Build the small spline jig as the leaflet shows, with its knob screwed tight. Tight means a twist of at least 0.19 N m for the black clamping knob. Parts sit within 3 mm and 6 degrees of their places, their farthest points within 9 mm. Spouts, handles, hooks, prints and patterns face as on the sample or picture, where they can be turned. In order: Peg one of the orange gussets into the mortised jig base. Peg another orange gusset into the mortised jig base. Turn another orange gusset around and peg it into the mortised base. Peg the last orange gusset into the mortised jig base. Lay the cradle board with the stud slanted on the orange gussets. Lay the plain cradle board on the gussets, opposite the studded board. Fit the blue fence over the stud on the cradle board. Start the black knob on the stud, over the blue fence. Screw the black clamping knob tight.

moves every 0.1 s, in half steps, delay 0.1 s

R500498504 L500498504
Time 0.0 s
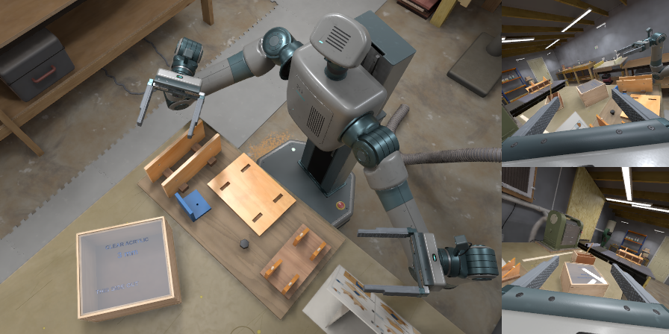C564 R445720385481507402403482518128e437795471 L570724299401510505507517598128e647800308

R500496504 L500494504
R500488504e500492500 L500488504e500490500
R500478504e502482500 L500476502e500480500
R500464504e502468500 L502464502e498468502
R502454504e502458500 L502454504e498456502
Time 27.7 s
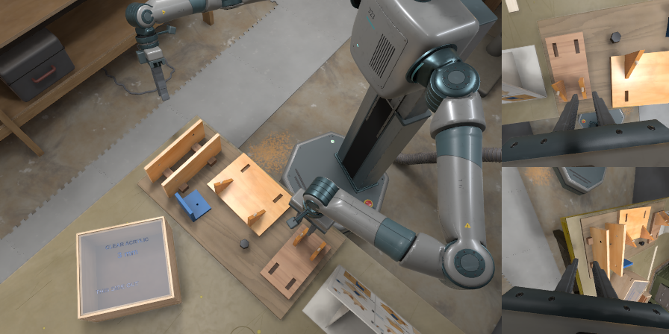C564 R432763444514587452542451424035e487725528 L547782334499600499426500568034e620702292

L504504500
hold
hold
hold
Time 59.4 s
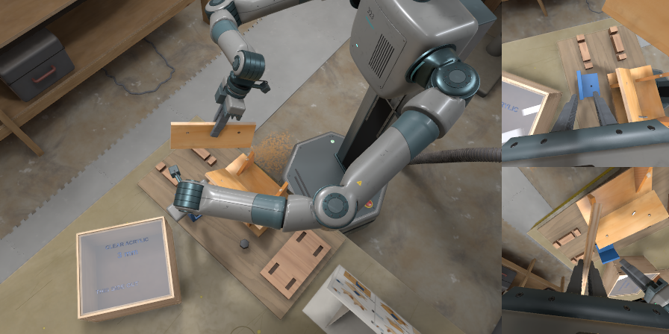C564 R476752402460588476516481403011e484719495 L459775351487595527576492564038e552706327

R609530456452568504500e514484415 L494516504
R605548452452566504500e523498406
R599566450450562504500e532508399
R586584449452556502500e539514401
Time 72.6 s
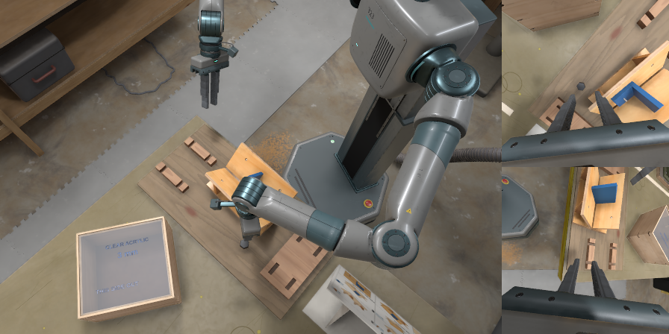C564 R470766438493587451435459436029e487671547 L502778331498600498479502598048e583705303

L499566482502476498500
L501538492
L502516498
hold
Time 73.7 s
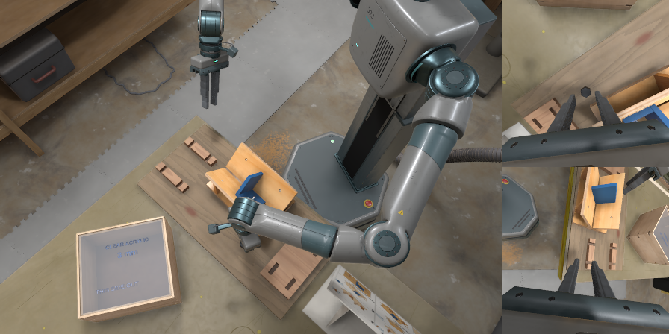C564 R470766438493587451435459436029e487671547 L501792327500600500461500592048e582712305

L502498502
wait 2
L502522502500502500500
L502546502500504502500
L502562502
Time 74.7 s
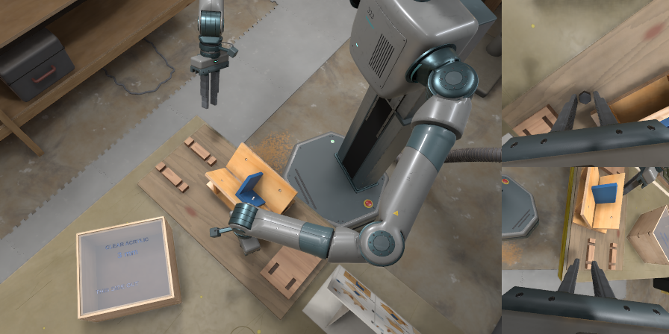C564 R470766437493587451435459436029e487671547 L501802327500600501463499593040e582717307

L502498500498500500460
hold
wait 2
L502494502
L502474502
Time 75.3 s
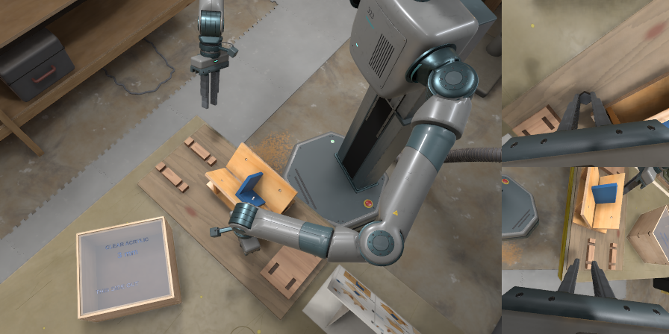C564 R470766438493587451435459436029e487671547 L501803327500600500463500593025e582717307

L502446500
L502406500
L504378502500498500500
L505360510498492502500
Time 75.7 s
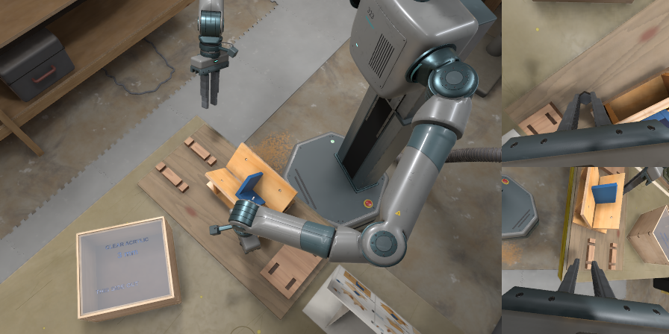C564 R470766437493587451435459436029e487671547 L501796327500600500463500593025e583714305

L510362521494482506500e505436484
L515378541487462517500
L525400562482444527500
L530430576481432536500
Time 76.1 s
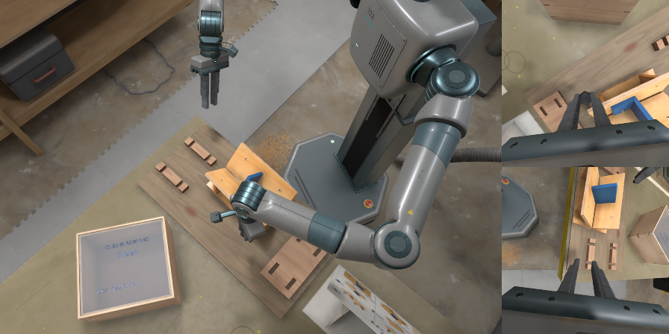C564 R470766437493587451435459436029e487671547 L501775329497600498457501590025e584703302

L530454580481426542500
L528478580485426545500
L526492580488426549500
L528506578492428553500
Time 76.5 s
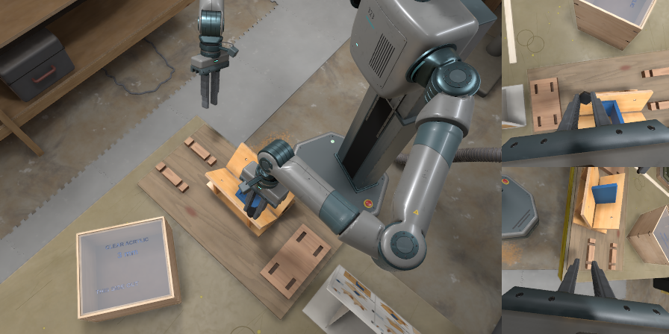C564 R471766438493587451435459436029e487671547 L506763343478595479422496563025e585703301

L528514578494430557500
L528530580499434560500
L526544582501438562500
L522566573502448556500e457614573
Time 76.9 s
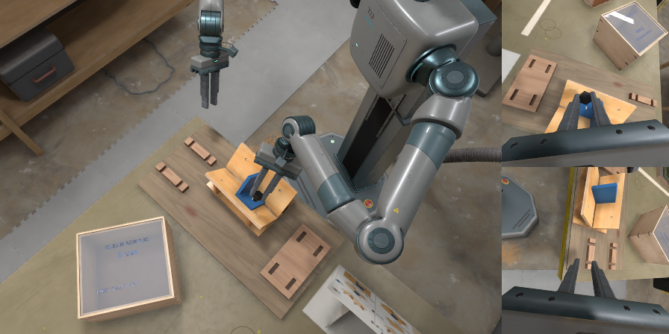C564 R470766438493587451435459436029e487671547 L511766356461584462409470528025e578714308

L515580559503460544500e471596566
L502580532502476528500e489562541
L495566508e503536518
L494540496e508516501
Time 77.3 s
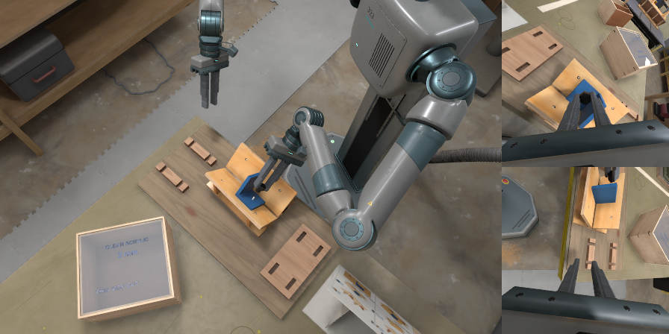C564 R470766438493587451435459436029e487671547 L513778367450572451417445504025e572732319

L498518494e508506497
Le502498498
hold
hold
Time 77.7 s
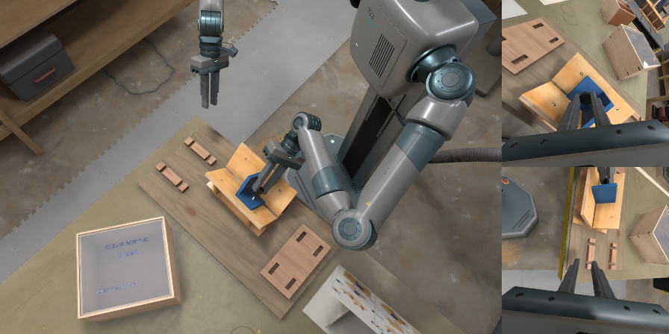C564 R470766438493587451435459436029e487671547 L512783366450571451418443503025e573734320

L500502498
L498506494
L495510492
L496508494
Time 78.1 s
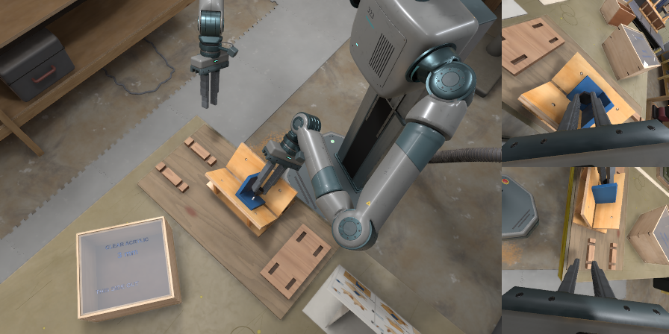C564 R470766438493587451435459436029e487671547 L512784366450571451417444503025e574734319

L496506494
L498506494
L498508494
L496508494
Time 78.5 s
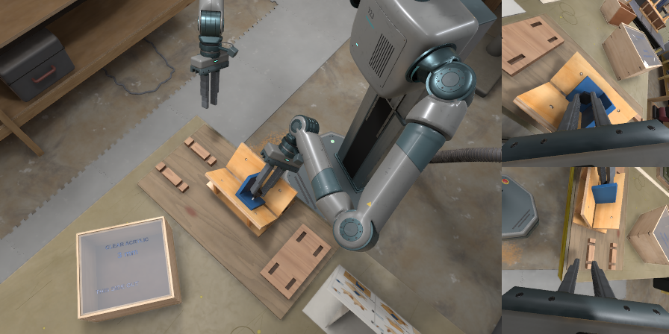C564 R470766438493587451435459436029e487671547 L511785365450571451417444503025e574734319

L496506494
L498504496496506496500
L500500498476534476500
L500500498450570454500e461432493
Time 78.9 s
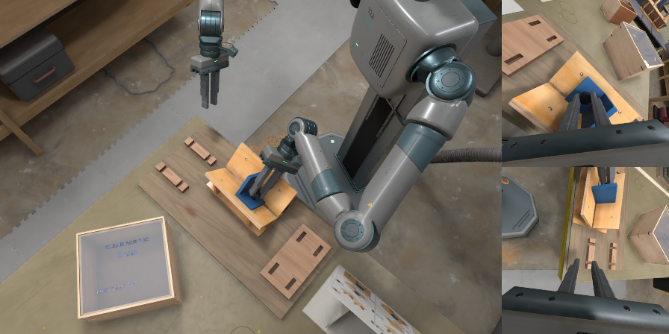C564 R470766438493587451435459436029e487671547 L510787364450571451417444503025e575734319

L500500498431596435500
L500500500424606428500
L500498500422608426500e436394509
L500498500422608426500
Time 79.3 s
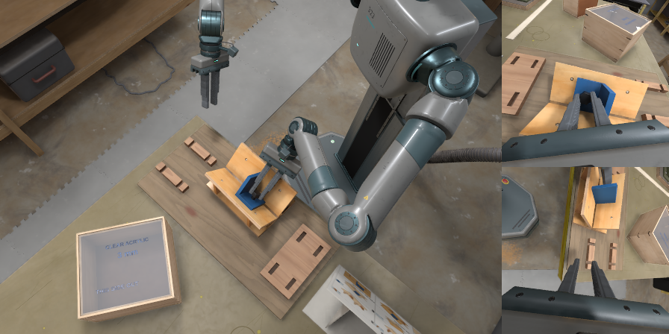C564 R471766438493587451435459436029e487671547 L510787364450571451419481556025e568721318

L500498500422608426500
L500498500422608426500e434390535
L500498500420610426500
L500498500420610426500
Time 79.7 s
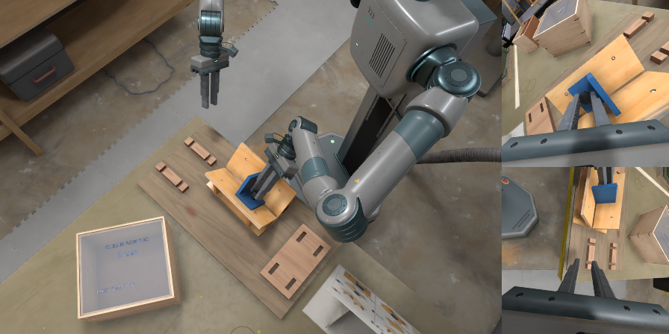C564 R470766438493587451435459436029e487671547 L510787364449571451473541587025e557704321

L500498500420610426500e435392569
L500498502422608426500
L500498502420608426500e433394595
L500498502422608426500
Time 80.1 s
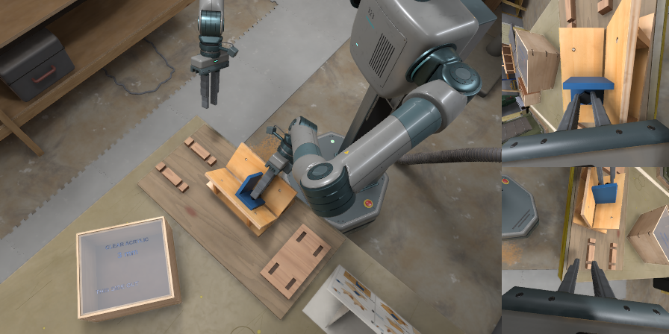C564 R470766438493587451435459436029e487671547 L510787364449571451548570552025e546685331

L502498502422608428500e459434573
L502498502424606428500e481470540
L502498502424604430500e493492513
L502498502424604430500e498502502
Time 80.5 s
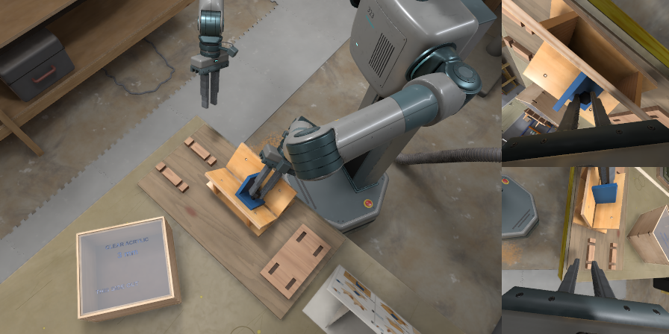C564 R470766438493587451435459436029e487671547 L510787364450571451586546479025e539672344

L502498502424604430500e498502502
L502498502424604430500e498502502
L502498502426604429500e500500500
L502498502426604429500e500502500
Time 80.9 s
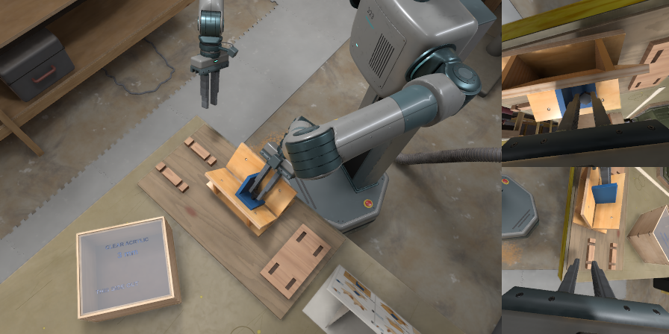C564 R470766438493587451435459436029e487671547 L510787364450571451562490422025e538672345

L502498502427604431500e500502500
L502498500426604429500e500502502
L502498500426604429500e502502498
L502498500426604429500e502504498
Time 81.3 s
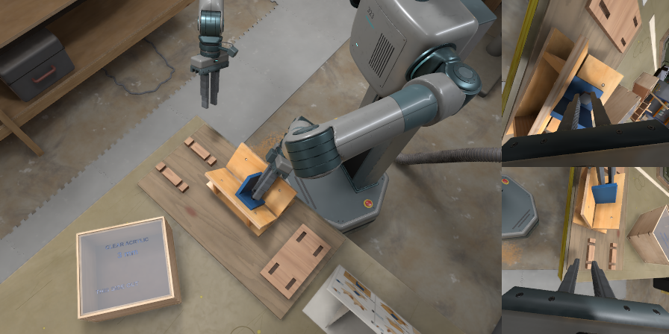C564 R470766438493587451435459436029e487671547 L510787364450571451495441419025e538672345

L502498500426602429500e500504500
L502498500426602429500e500504500
L502498500435590439500e500504500
L502498500457560459500
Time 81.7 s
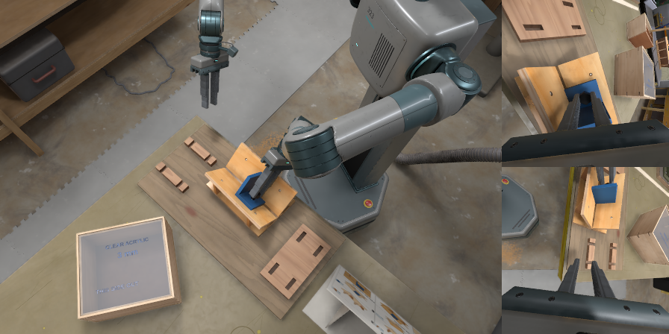C564 R470766438493587451435459436029e487671547 L510787364450571451437431464025e538672345

hold
hold
hold
hold
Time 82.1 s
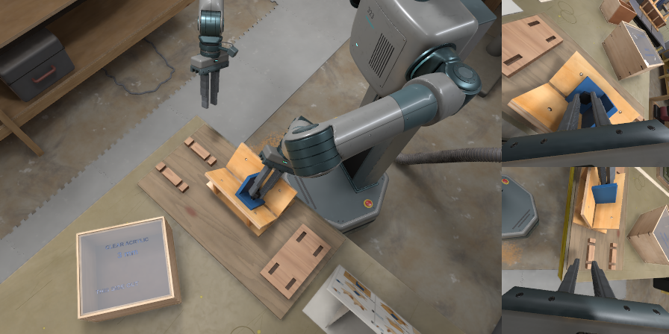C564 R470766438493587451435459436029e487671547 L510787364450571451417444504025e538672345

L504498500500500502510
L504498500500500502508
hold
L502498500500500500500
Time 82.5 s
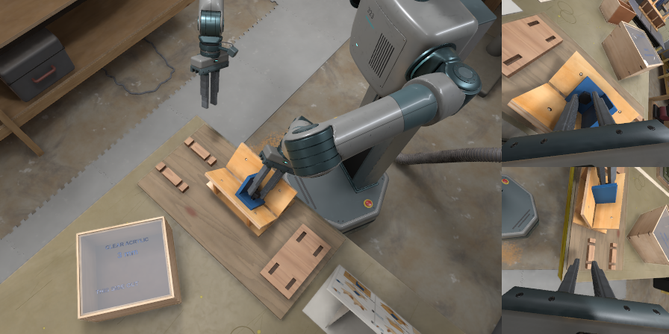C564 R470766438493587451435459436029e487671547 L510787364450571451417444504035e538672345

L506494502509488509500
L513484509533456532500
L517480515558422554500
L517482513573400569500e555588406
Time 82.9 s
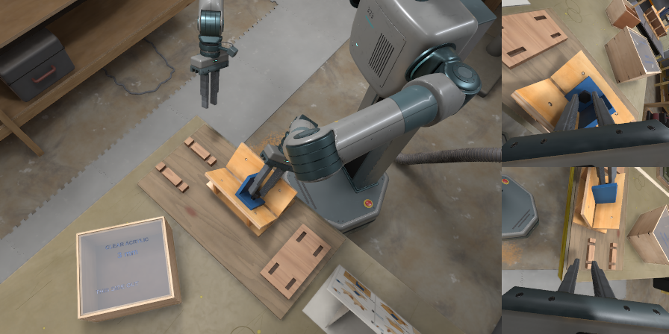C564 R470766438493587451435459436029e487671547 L510786365449571451421439495033e539674343

L510488505578394574500
L506494502578392574500
L502496500578392576500
L502498500578392574500
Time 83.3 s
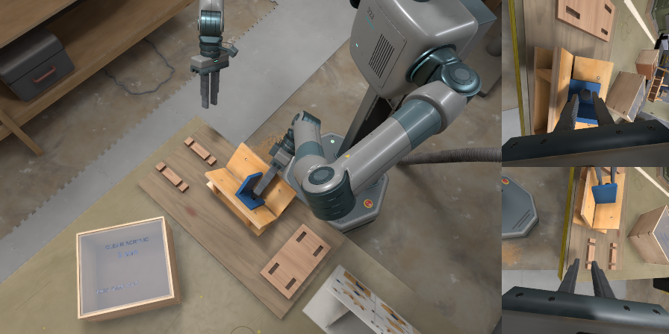C564 R470766438493587451435459436029e487671547 L512784367450572452482436425033e548689329

L502498498576392576500
L502498498576392574500
L502498498576392576500
L502498498578394576500
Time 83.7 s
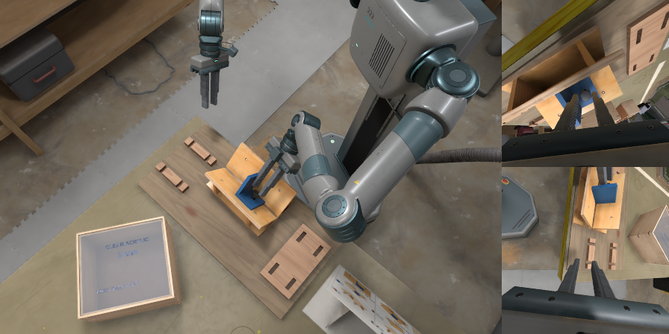C564 R470766438493587451435459436029e487671547 L512783367450572451555483418033e558708321

L502498500576394576500
L502498500576394576500
L502498500576394574500
L502500498576394574500e551582510
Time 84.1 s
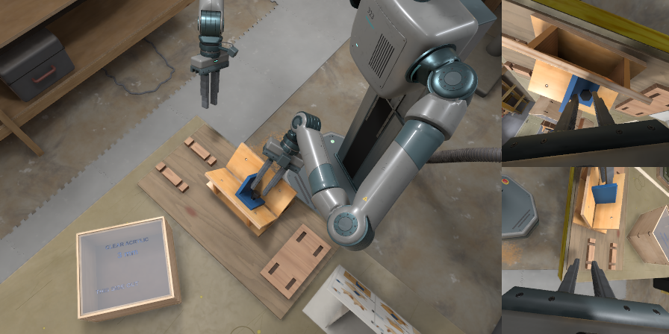C564 R470766438493587451435459436029e487671547 L512783367450571451586543473033e569726319

L504498498574396573500e533550508
L502498500574398573500e512520505
L502498500572398573500e502504500
L502500500574398573500e500500500
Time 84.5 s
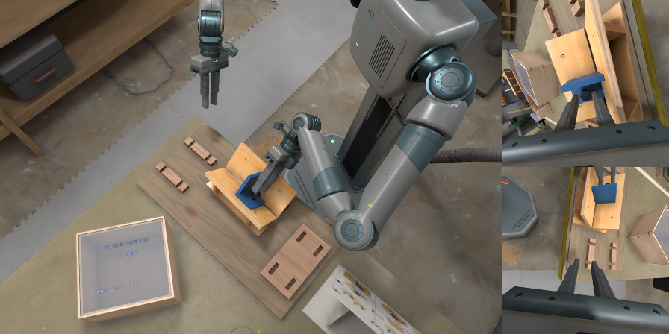C564 R470766438493587451435459436029e487671547 L512783366450571451561569538033e575736320

L502498500574398573500e498496500
L504498500574398573500e500500500
L504498500574398571500e500500500
L504498500574396571500e500502502
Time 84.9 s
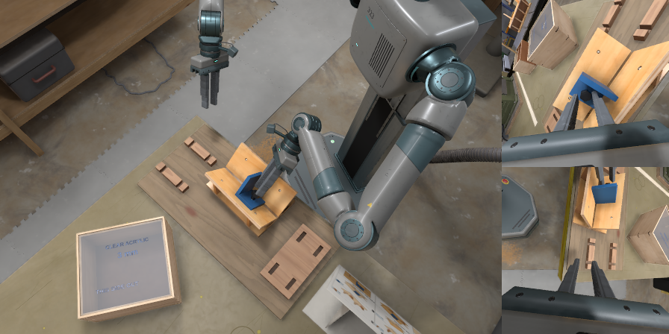C564 R470766438493587451435459436029e487671547 L512783366449571451485549586033e575736320

L502498500574396571500e498500500
L502500502574396573500e498500500
L502500502574398573500e500500500
L502500502574398571500e498498500
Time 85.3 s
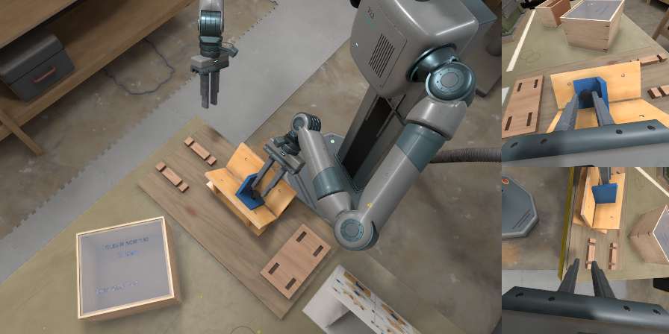C564 R470766438493587451435459436029e487671547 L512783366450571451431501572033e575737320

L504498500572400571500e498498500
L502500498559418558500e498498498
L500504496537450535500
L493510492e502492496
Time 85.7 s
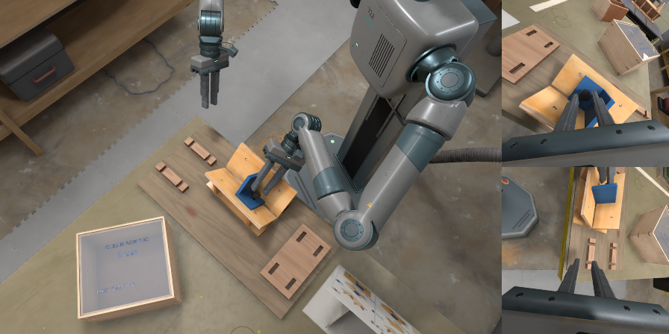C564 R470766438493587451435459436029e487671547 L512784366449571451416446509033e575737320

L489516487e502488494
L489516487e500486494
L493510490
L498504496500500500500
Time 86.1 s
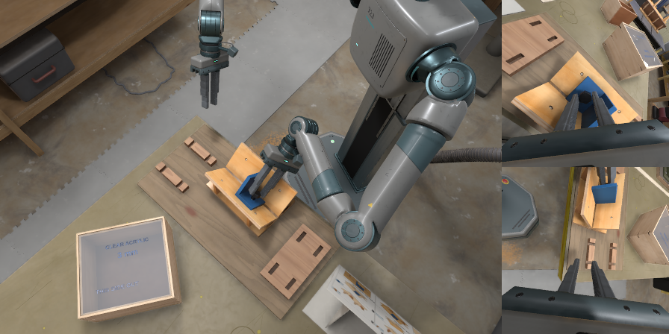C564 R470766438493587451435459436029e487671547 L510786364450571451418443503033e576736319

hold
hold
hold
L502498500500500500466
hold
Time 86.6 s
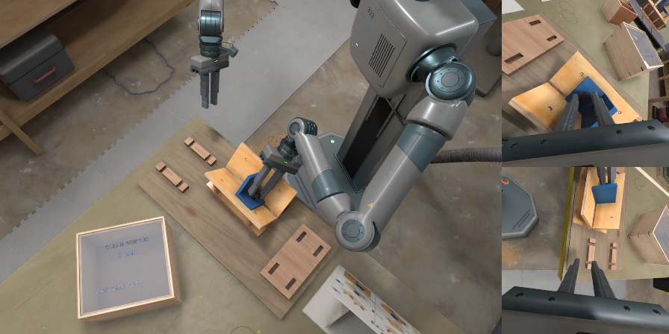C564 R470766438493587451435459436029e487671547 L510787364450571451418443503033e576735319

hold
hold
L502498500487518489500
L502498500465550467500
L502500500444580446500e455424491
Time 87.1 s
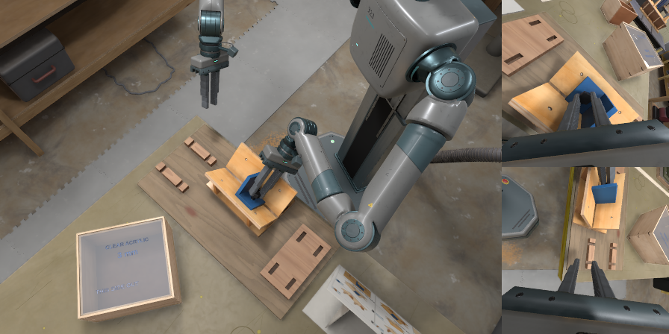C564 R470766438493587451435459436029e487671547 L510787364450571451417444505025e575735319

L502500500431596435500
L500498500429600431500
L500498500429600431500e442402508
L500498500429600431500
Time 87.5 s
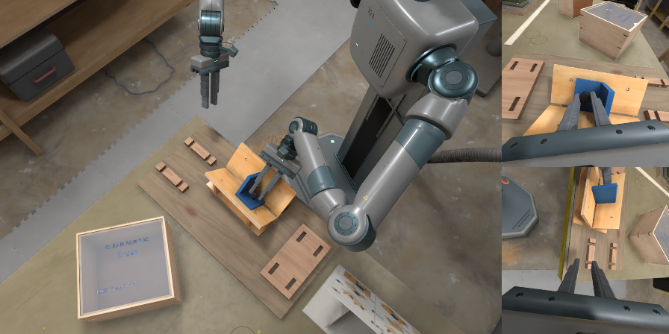C564 R470766438493587451435459436029e487671547 L510787364449571451421486560025e567721318

L502498500429600431500
L502498500427602431500e440398531
L502498500427602431500
L500498500426602429500
